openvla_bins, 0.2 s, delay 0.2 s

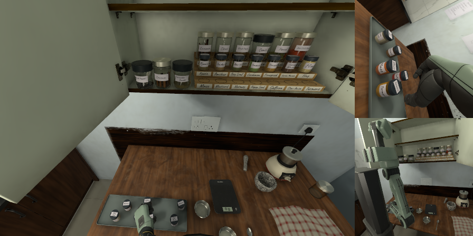R -155 535 743, 25 35 91, -65 -64 42, 37, tips 19 18 149, 20 95 150, 8 53 89, -13 48 79. Base. Head 24 38. Camera 1004, 0 -79 -62

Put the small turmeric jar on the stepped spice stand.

127 130 128 128 128 129 81 128 128 128 128 128 128 128 128 128 128 128 128 128 128 128 128 128
